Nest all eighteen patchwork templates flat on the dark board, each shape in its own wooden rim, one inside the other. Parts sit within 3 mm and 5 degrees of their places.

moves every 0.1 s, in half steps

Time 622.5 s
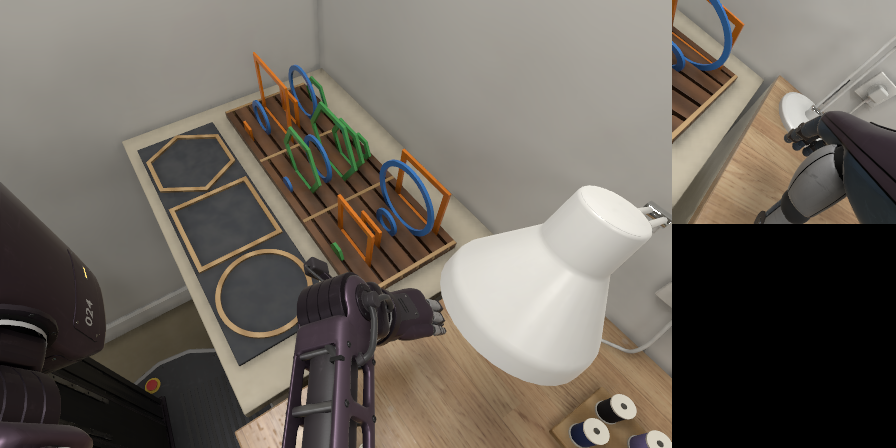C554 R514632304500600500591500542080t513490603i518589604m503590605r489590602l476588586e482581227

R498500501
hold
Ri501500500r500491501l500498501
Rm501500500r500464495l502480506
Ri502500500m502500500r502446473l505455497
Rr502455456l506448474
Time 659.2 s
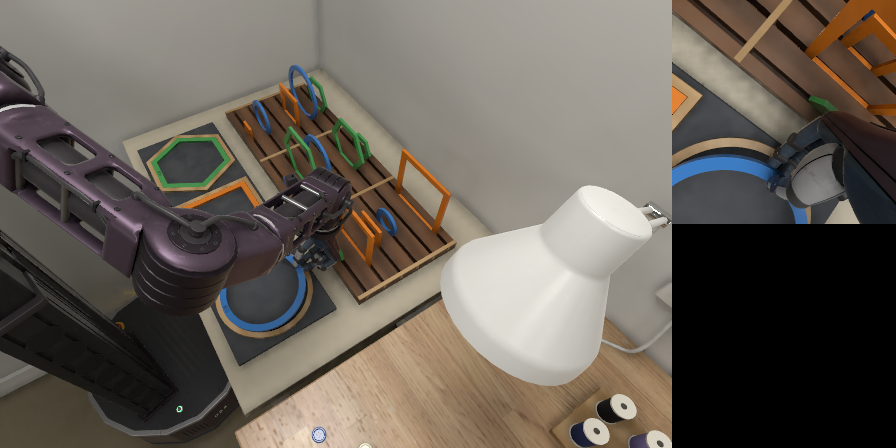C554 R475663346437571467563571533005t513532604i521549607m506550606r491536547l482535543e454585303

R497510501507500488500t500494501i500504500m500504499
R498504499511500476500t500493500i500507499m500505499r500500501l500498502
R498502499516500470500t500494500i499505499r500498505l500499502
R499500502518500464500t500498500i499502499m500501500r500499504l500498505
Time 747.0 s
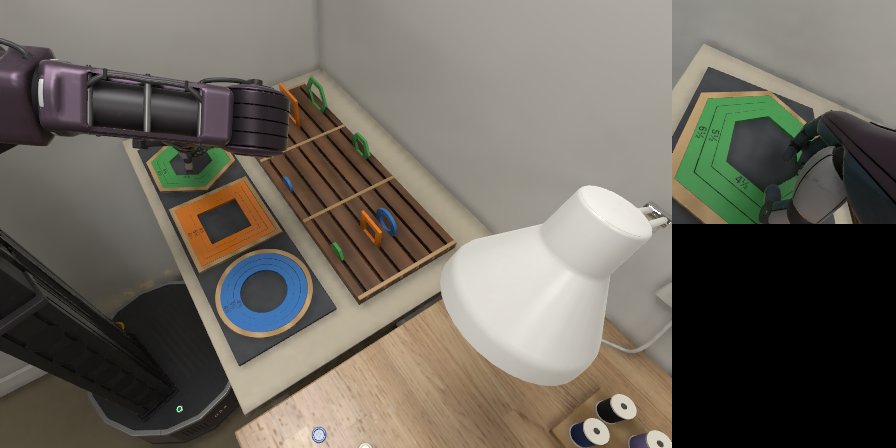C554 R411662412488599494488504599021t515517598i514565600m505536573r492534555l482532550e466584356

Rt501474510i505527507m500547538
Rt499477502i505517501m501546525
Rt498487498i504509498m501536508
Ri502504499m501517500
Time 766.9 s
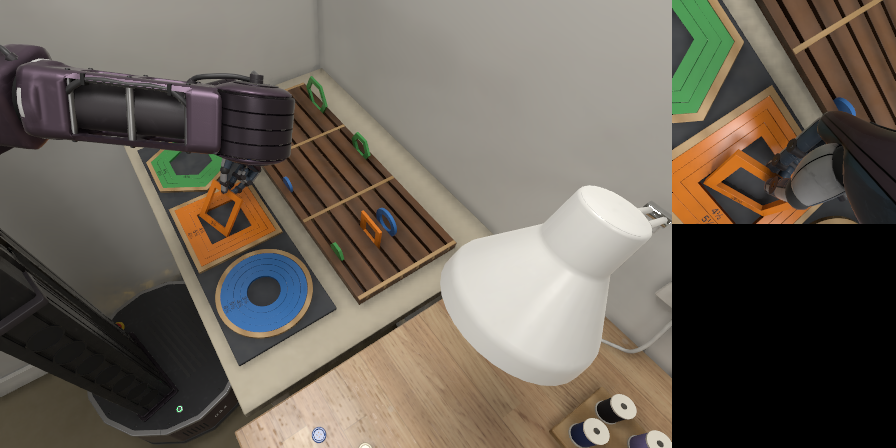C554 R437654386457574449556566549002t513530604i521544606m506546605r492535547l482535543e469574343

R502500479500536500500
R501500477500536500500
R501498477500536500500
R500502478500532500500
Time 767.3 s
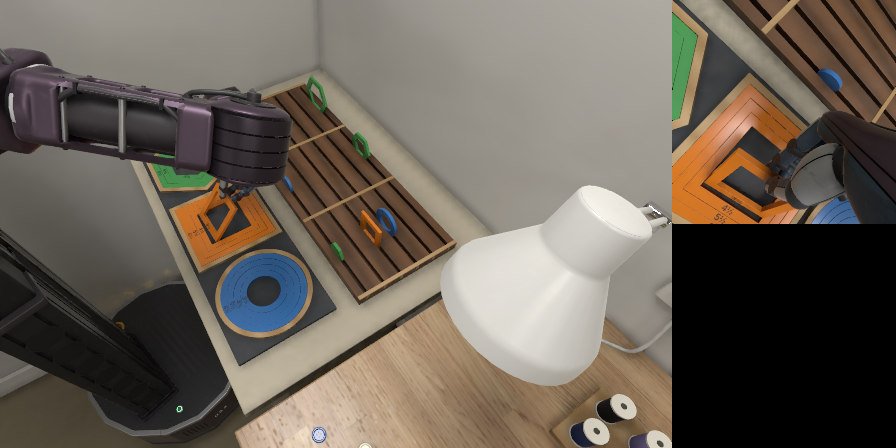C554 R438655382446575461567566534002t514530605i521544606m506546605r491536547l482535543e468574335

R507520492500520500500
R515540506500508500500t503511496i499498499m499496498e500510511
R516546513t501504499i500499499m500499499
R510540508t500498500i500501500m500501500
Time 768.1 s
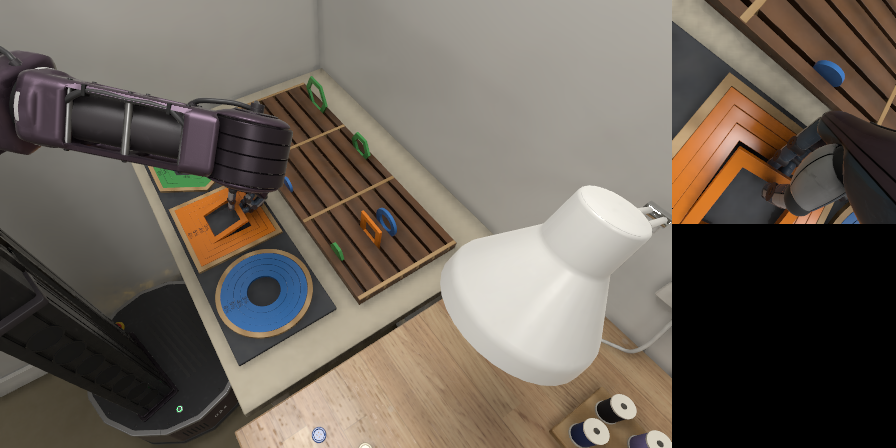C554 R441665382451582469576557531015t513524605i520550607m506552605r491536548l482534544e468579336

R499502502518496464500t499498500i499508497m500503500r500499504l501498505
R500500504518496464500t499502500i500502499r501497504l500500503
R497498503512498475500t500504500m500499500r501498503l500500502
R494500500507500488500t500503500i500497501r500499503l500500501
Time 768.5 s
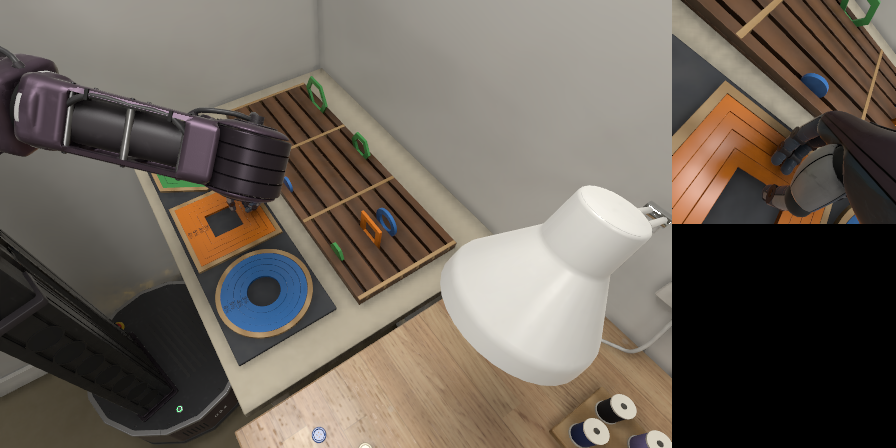C554 R441665383469592477585538537017t513524605i520555605m506554605r492533553l482534548e467581335

R491500496r500501503l501499502
R490502494
R491500496
Rl500500501
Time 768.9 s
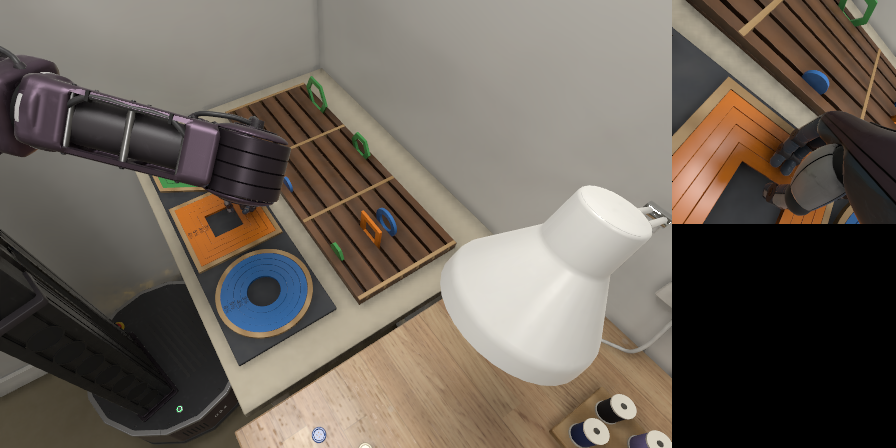C554 R440666382470593478585537537015t513525605i520553606m506553605r492534555l482533550e467582334

hold
R497500501
hold
R503494510501500498500
R512482524501498496500
R524470548504498495500e507480526
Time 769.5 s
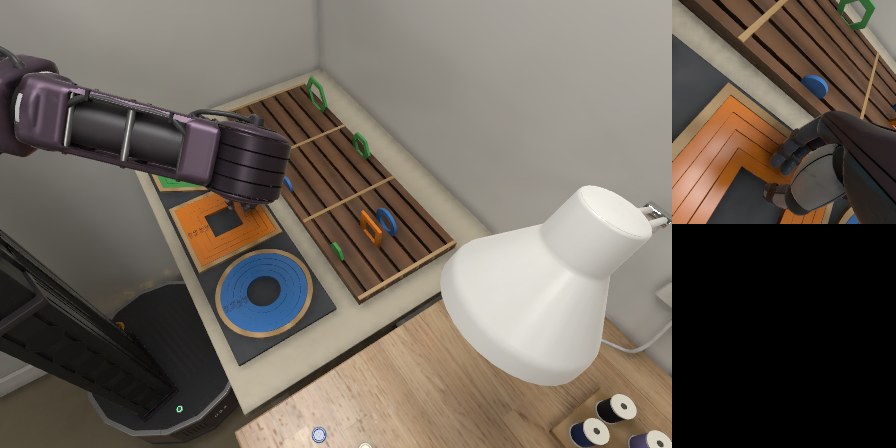C554 R441665383470593478585536538015t513525605i520553606m506553605r492534555l482533550e467582335

R534464573505496491500e508478546
R539464592508496490500e506482556
R541466600508496490500e504482562
R541468600508496490500
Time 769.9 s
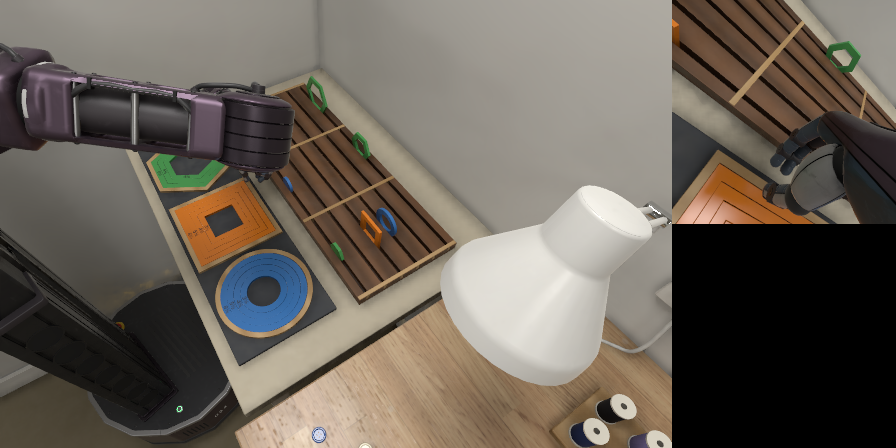C554 R449658401476595482586529541015t513525605i520553606m506553605r492534555l482533550e468578346

R541468600508496490500
R541470600508496490500
R540472601508496490500
R542474602509496488500e489486567
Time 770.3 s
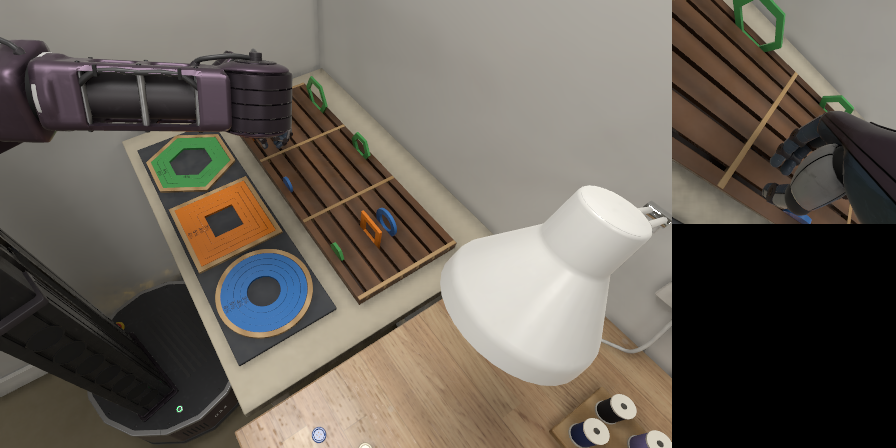C554 R458652421483598486587522545015t513525605i520553606m506553605r492534555l482533550e467576358

R540474601511496489500
R541474600511496489500
R540474601511496489500
R541476600509496488500
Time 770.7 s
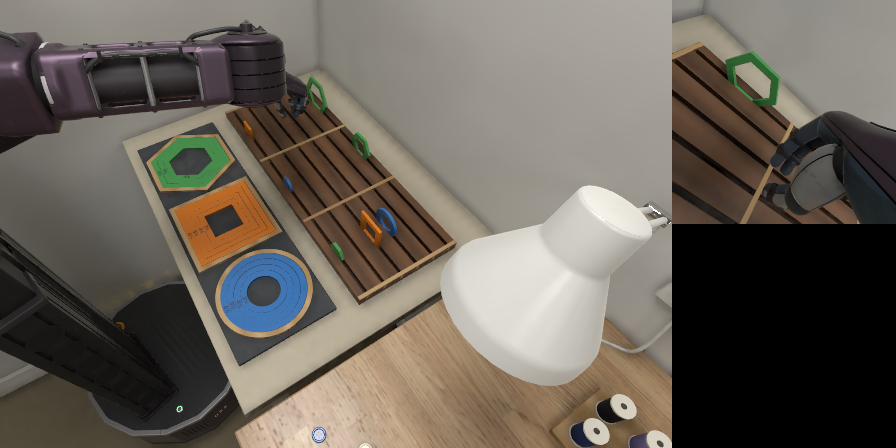C554 R467647441490599492586513549015t513525605i520553606m506553605r492534555l482533550e464574371

R540478601508496490500e467500573
R540480601509496488500e461500573
R538480601509496488500e453506576
R534484588508498490500e450512568
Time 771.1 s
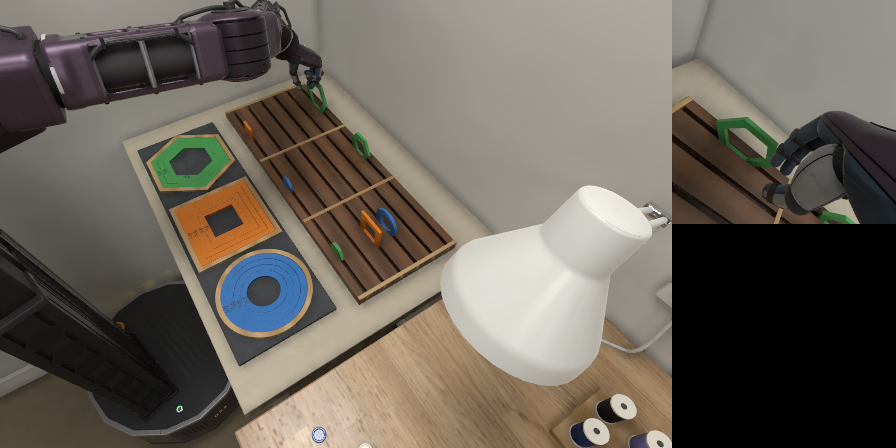C554 R476643461496600496586505551015t513525605i520553606m506553605r492534555l482533550e456575386

R528490571507498492500
R519496546507498494500
hold
hold
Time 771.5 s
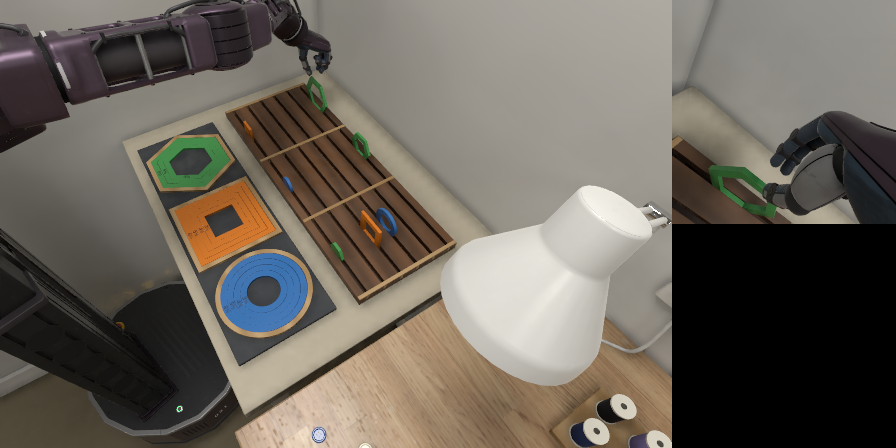C554 R480642472499600500585501553015t513525605i520553606m506553605r492534555l482533550e449577395

hold
hold
hold
R498524499
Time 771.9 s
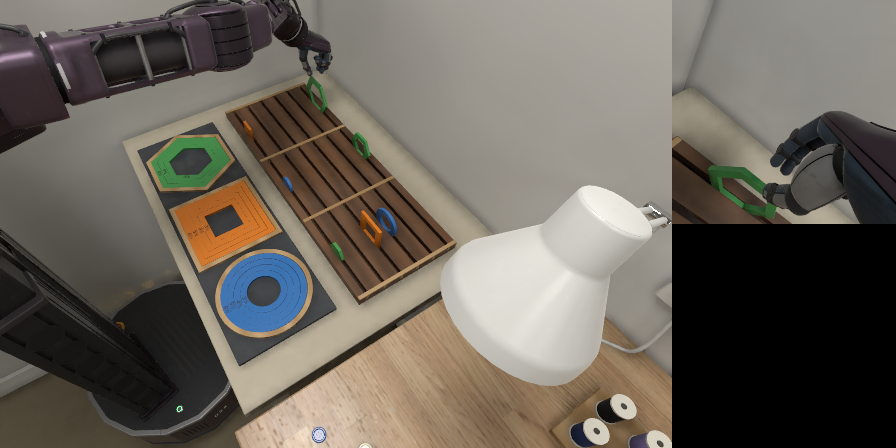C554 R480642471500600500585500553015t513525605i520553606m506553605r492534555l482533550e449577395

R499546497t500505500i500494500m500495500
R497544497
R498526499t500505500i500494500m500495500
R496510500t500505500i500493500m500495500
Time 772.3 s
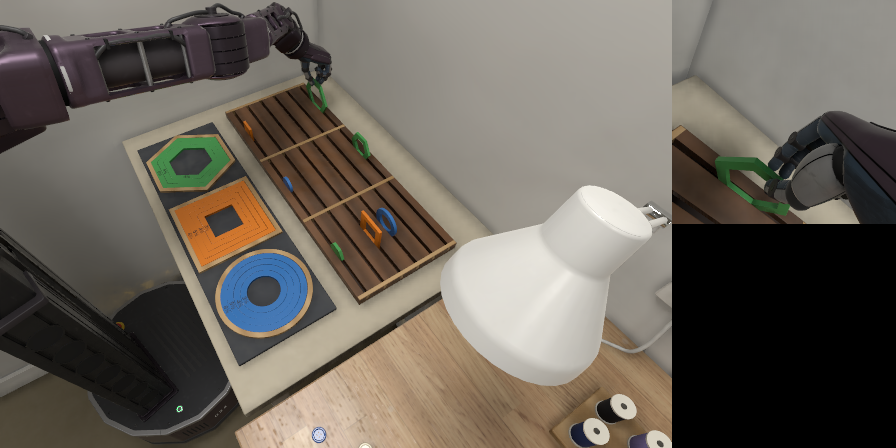C554 R480650471500600500585500553006t513529605i520548606m506549605r492534555l482533550e447582396

Rt500505500m500495500
Rt500500499i500499499m500495500
Rt500505498i499495498m499499499
R498496499t501510497i499494498m499498498r500500498l500500499
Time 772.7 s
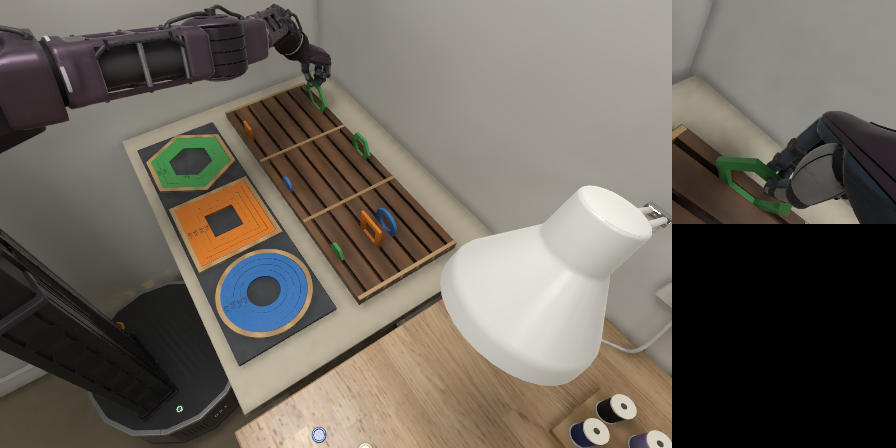C554 R480650471500600500585500553004t513529605i520545606m506545606r492534555l482533550e447582396

R498488499t501516494i499494497m499497497l501500498
R498470499t502517495i499495498m500496498r500500497
R498458499l501500498
R496466499t501514495r500500498l500500498
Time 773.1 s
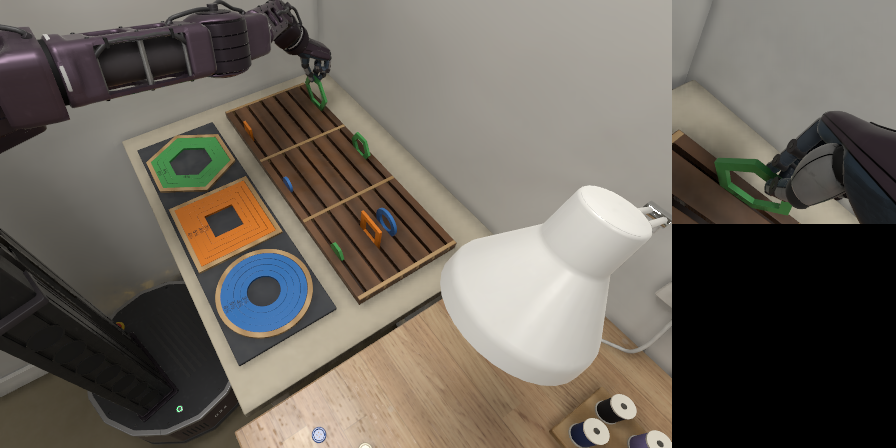C554 R480646471500600500585500552002t512530605i520543606m505545605r492534553l483533548e449580395

Rt502514495r500500498l500500498
R496496500498500499500
Ri499496498m499495497r500500498l500500498
hold
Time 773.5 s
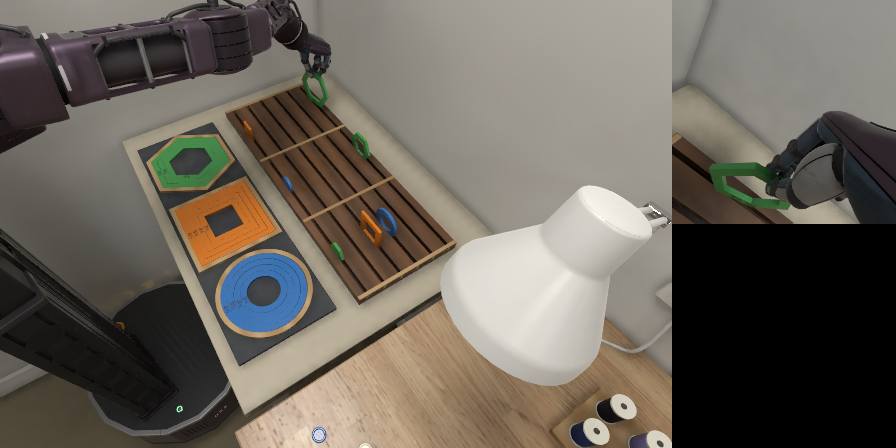C554 R480644471500600500585500552002t512530605i520543606m505546605r492534551l482533546e449578395

R491488495499500502500t503514495r500500498l500501498
R481472488495500507500
R461460474493500512500e528460479
R435462458489500517500t504515495i498497498r499501498l500501499
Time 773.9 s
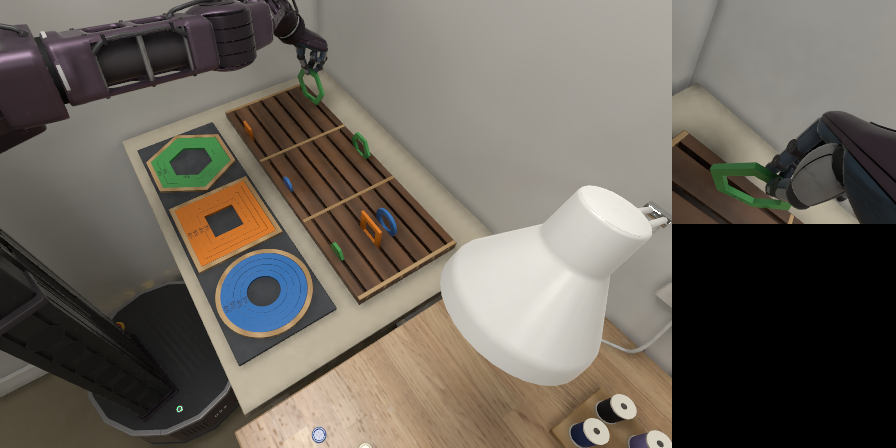C554 R477639469496600497585505552002t512530605i521542606m505546605r492534549l482534544e452575392

R414470445488500521500
R405480440484500524500
R404488439484500524500e521476474
R404496439484500524500e515464478
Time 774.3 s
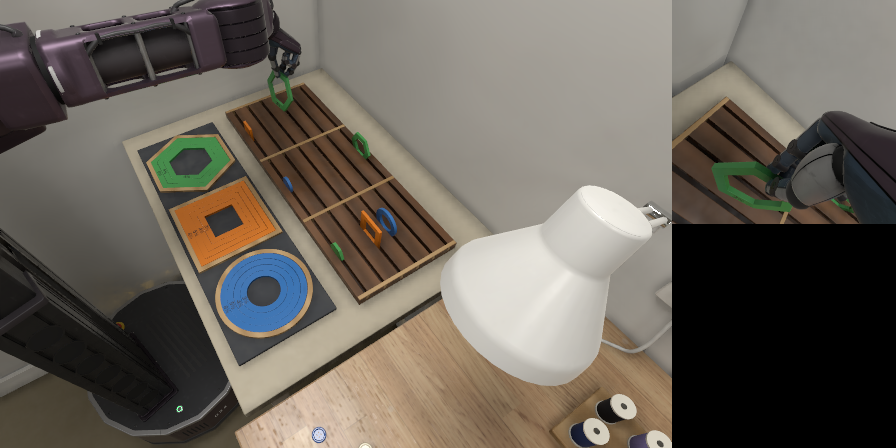C554 R462635459484598490584519552002t512530605i519543606m505545605r491535547l482535543e458569385

R404502437484500524500r500501499l500501499e511458487
R404504437484500524500e509466488
R404510437484500524500
R404512437484500524500
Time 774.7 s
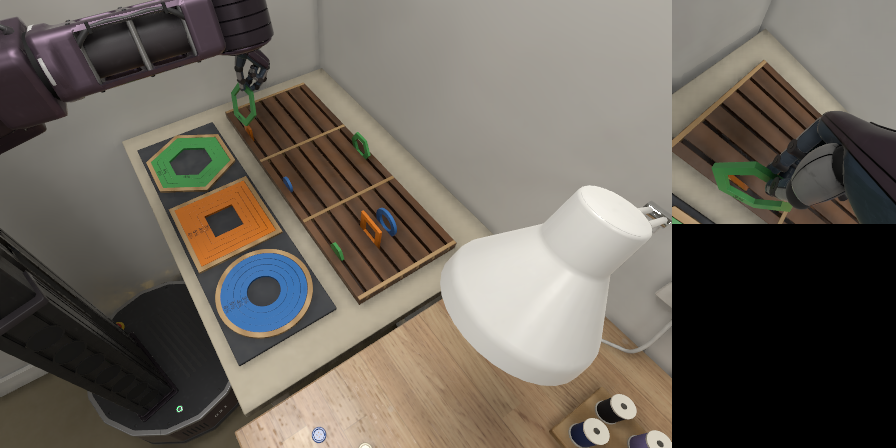C554 R440636445467592480579538549002t512530605i519543606m505545605r491535547l482536543e460563382

R404520437484500524500e503496499
R405524440484500524500e499498502
R405530441484502524500e499510504
R407540442484502524500
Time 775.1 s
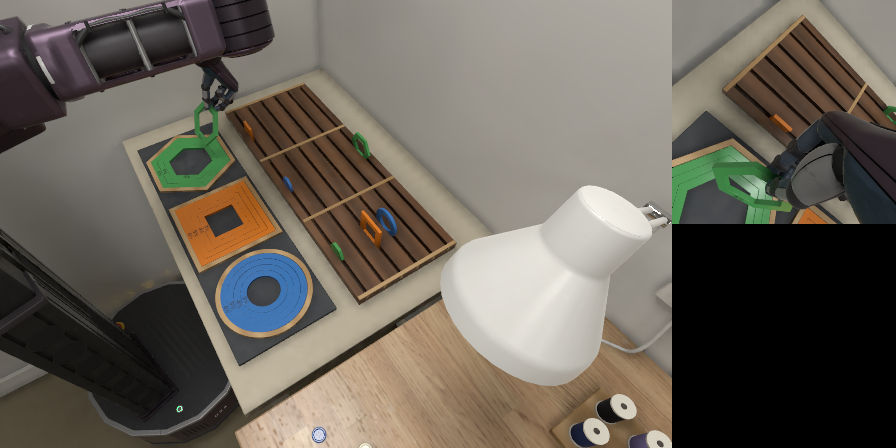C554 R422640433453584471571555544002t512530605i519543606m505545604r491535547l482536542e460564382

R425544451488500521500
R445548466489500517500
R469540481493500512500
R486522492
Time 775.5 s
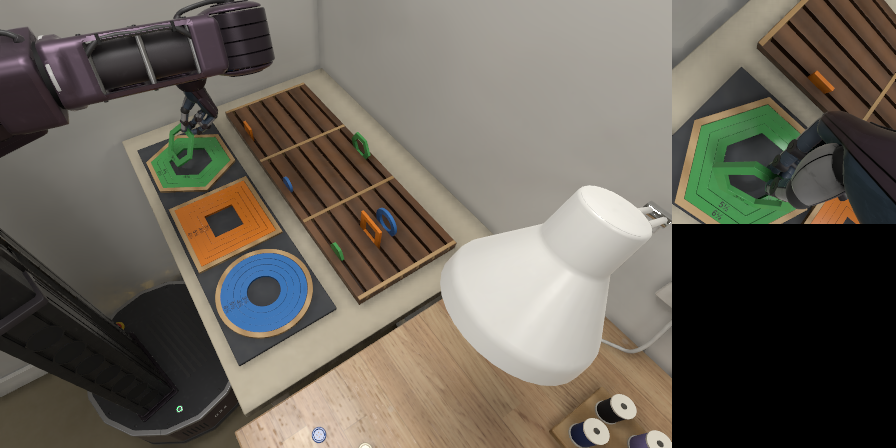C554 R410648425444576466565565539002t512530605i519543606m505545604r491535547l482536542e459572383

R494506498
hold
hold
R500510500493510495500
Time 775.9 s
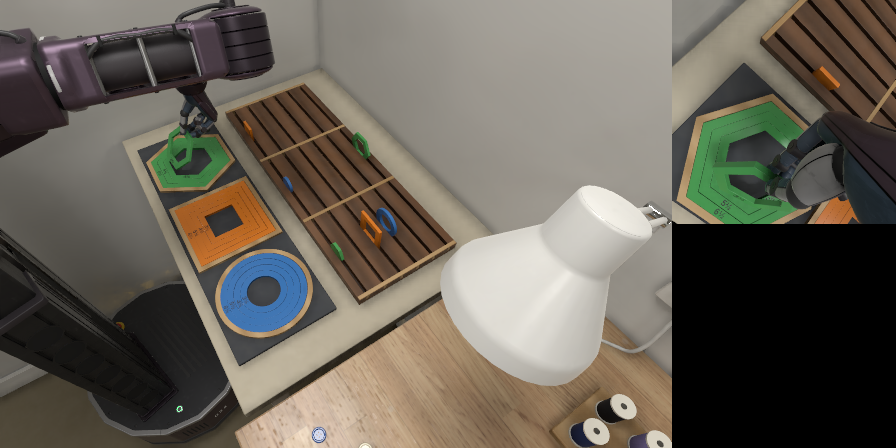C554 R410650425443575466564567538002t512530605i519543606m505545605r491535547l482536542e459573383

R504520501486520492500
R501524503488516493500
R501524503
R507534505
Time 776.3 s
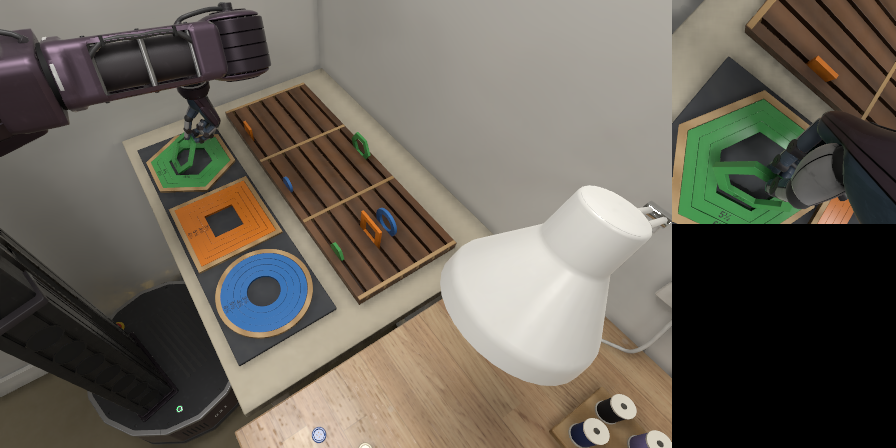C554 R411655425443574466569567528002t512530605i519543606m505545605r491535547l482536542e457575385

R515544510t503511496i500499499m500496498r500501500
R515546510t501504499i500499500m500499500r500501500
R510540508t500499500i500501500m500501500r500499500
R501528503505500493500t500496500i500502500m500502499r500499500
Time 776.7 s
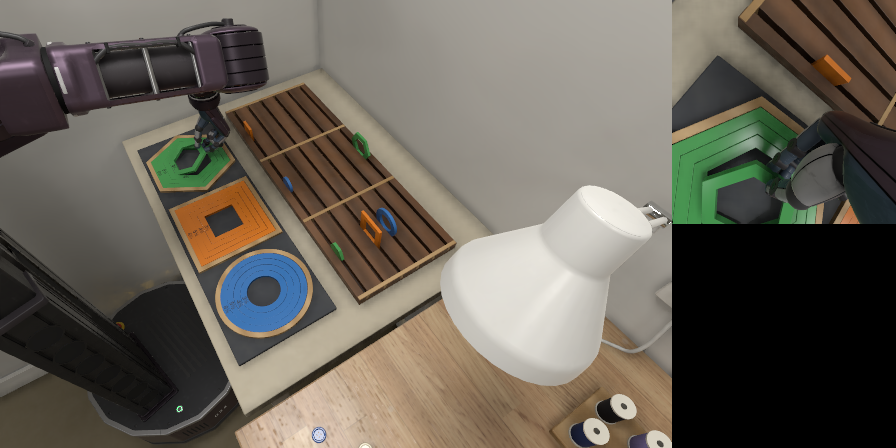C554 R414663427443574466569566528005t512529605i520545606m505548606r492535547l482536542e456581386

R496514500507500488500t500494500i499505500m500504499
R494506498511498476500t501494500i500510499m500507500r500499503l500499503
R496504499514498469500t501495500i500512498l501497504e489484522
R497502501518496464500t501499500i500508498m500502501r500499506l500499503
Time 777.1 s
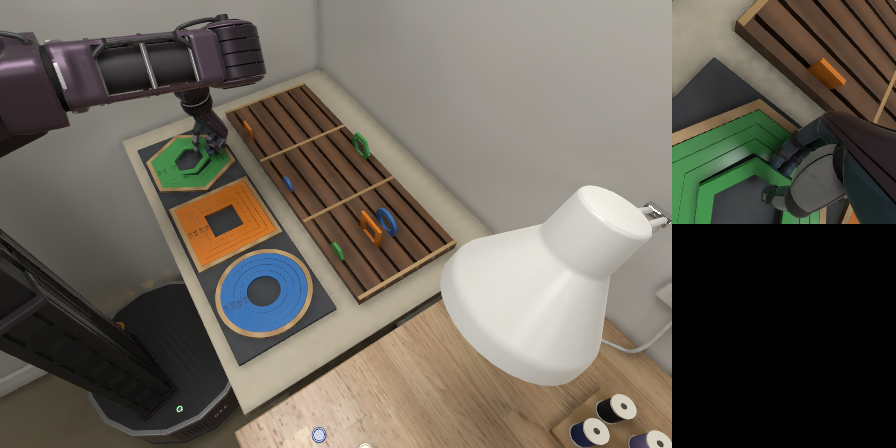C554 R414665427456585471578552534019t512522605i519553605m505554605r492534549l482534545e454580388

R500500504518496466500t500502500i500503499l501499504
R497498503512498475500t500503500i500499501
R494500500507500488500r500500502l500499503
R489500496r500500502l500499502
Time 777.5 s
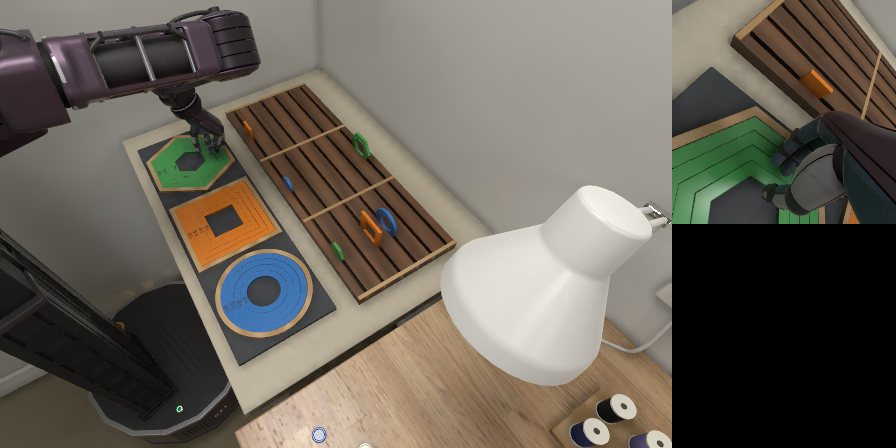C554 R414665427469593478585537538016t513525605i519554606m505553606r492534554l482533549e452579392

R488502493501500498500t500501500l500500501
Rl500500501
R494500498r500500501
hold
hold
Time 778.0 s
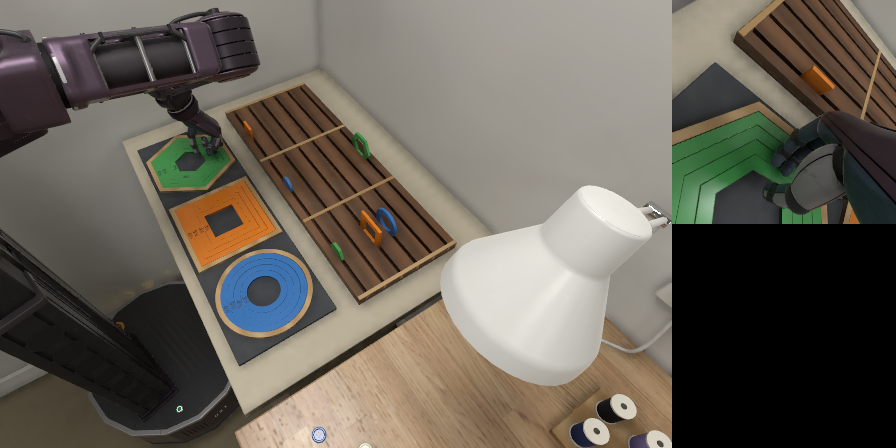C554 R413665427470593478585537538015t513525605i519554606m505553606r492534555l482533550e451580392

hold
R519486501501500498500
R546474503504498495500
R578468504507496492500
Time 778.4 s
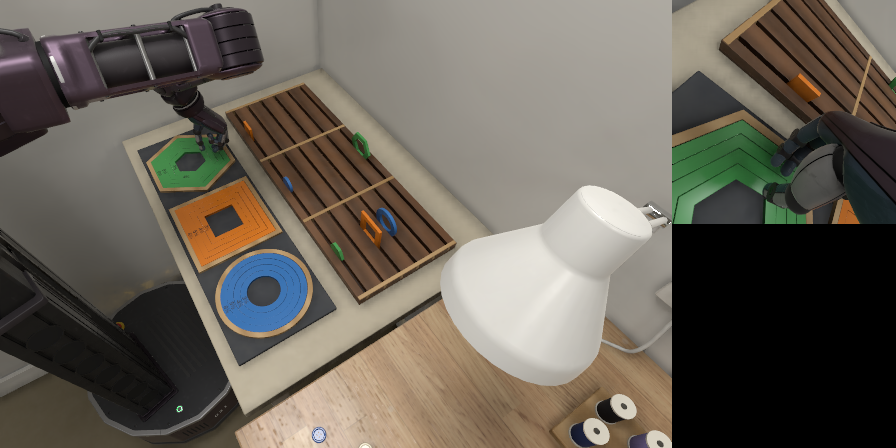C554 R419662427472594479585534540015t513525605i519554606m505553606r492534555l482533550e454578390

R600468502508496490500e540454451
R613470501508496490500e537456448
R614472499509496488500e534462447
R614474499509496488500e531474443
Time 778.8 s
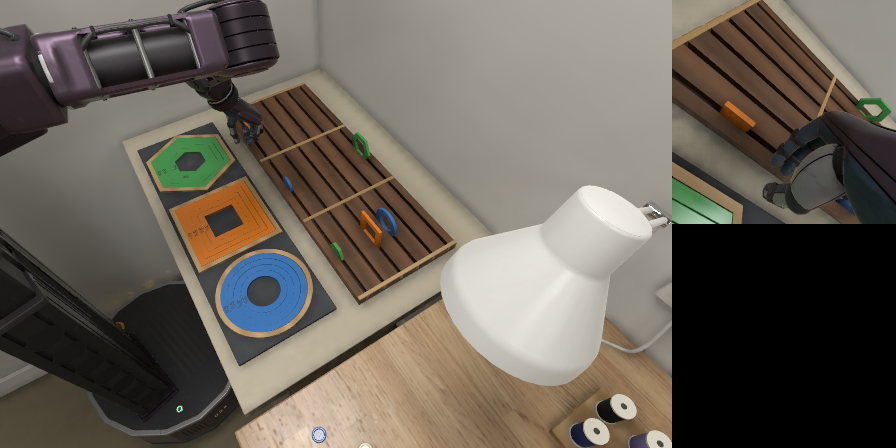C554 R441657427479596484586526544015t513525605i519554606m505553606r492534555l482533550e461569380

R614476499509498488500e531494431
R618478499509498488500e527498431
R617480498509496488500e521500440
R616480500509496488500e517502446
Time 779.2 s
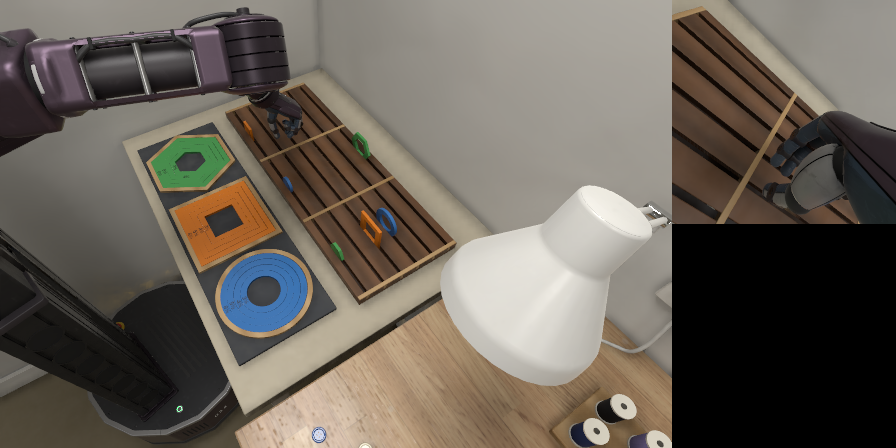C554 R465653427486598489586517547015t513526605i519554606m505553606r492534555l482533550e466568367

R614480499509496488500
R617480498509496488500
R617482498511496489500
R615486497511496489500
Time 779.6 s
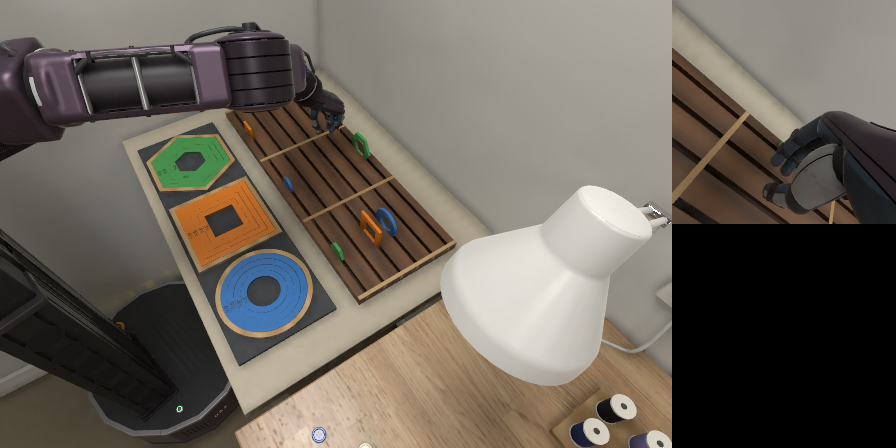C554 R489649427493600495586508551015t513526605i519554606m505553606r492534555l482533550e468568359

R612488499509498488500e500500496
R593492498506498490500
R567496498505498491500
R535500499
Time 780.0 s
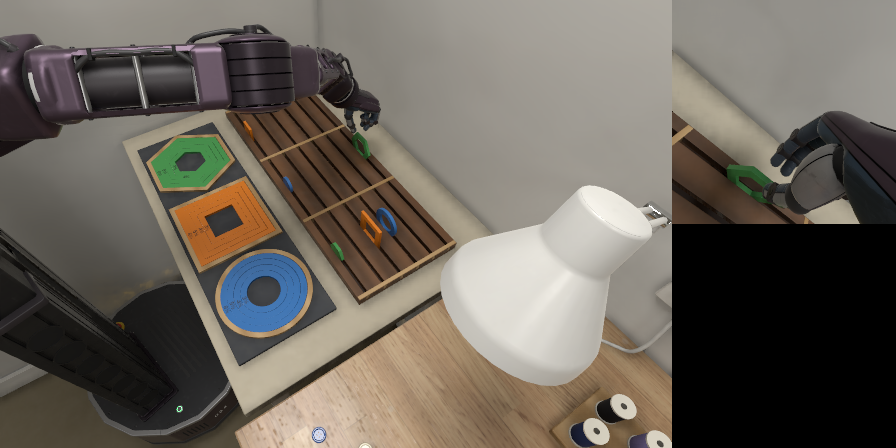C554 R507648427499600499585501552015t513526605i519554606m505553606r492534555l482533550e468569359

R513500501
hold
hold
hold
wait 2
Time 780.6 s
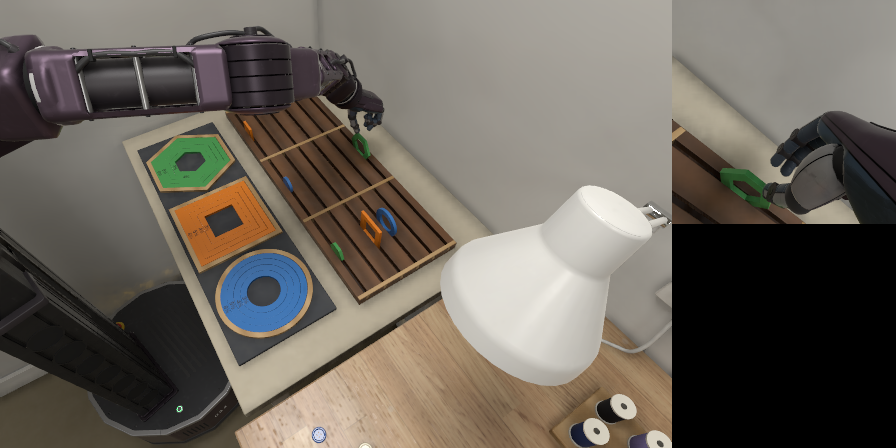C554 R508649427500600500585500552015t513526605i519554606m505553606r492534555l482533550e468570360

R496498499
hold
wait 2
R495522502
R495544502503500499500t500506500i501493500m500494500
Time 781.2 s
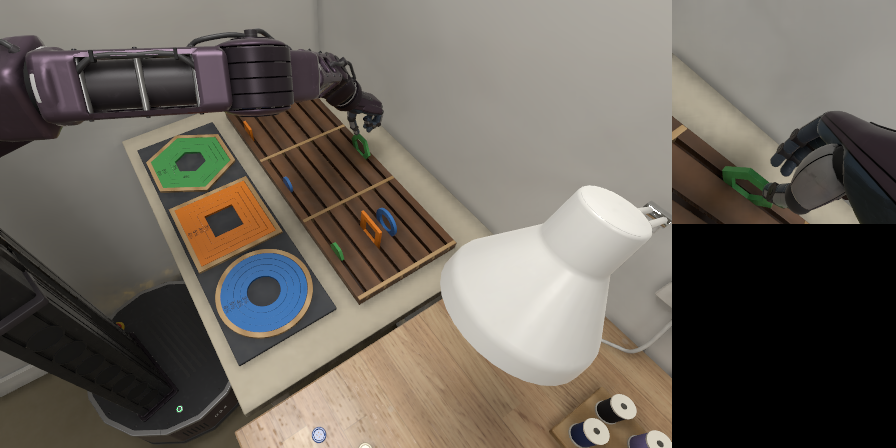C554 R508651427500600500585500552015t513526605i519554606m505553606r492534555l482533550e468571360

R495544502
R497524501i500493499m500494499
R496508500t500506499i500492499m500494499
Rt500502499i499496499m500499499
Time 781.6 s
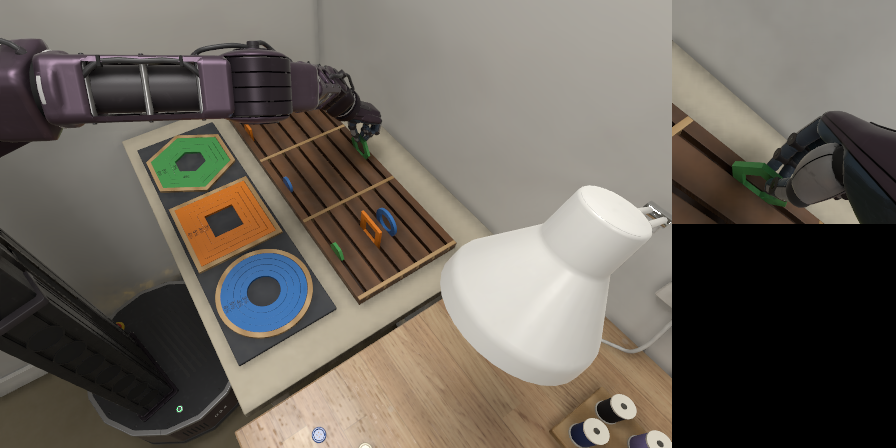C554 R507656427500600501585500552003t513530605i521546606m505546606r492534555l482533550e467575361

Rt501507498m500498499r500500499l501500499
R498500499t501512496i498496498m500497498r500500498l501500498
R498494499t501514495i499495498m500495498
R498486499i499494497r500500497l501500498
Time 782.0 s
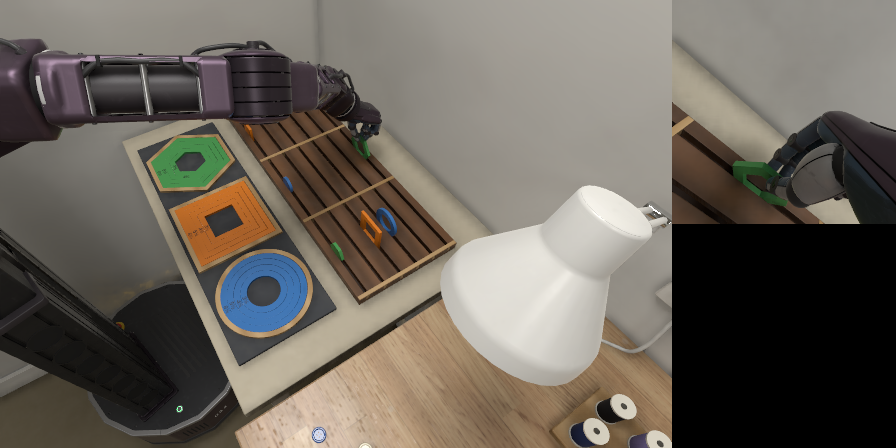C554 R507656427500600501585500552002t513532604i520546606m505547605r492534554l482533548e467575361

R498470499i499493497m500494497l501500498
R498458499r500500498
R496466500r500500498l500500498
R496484500
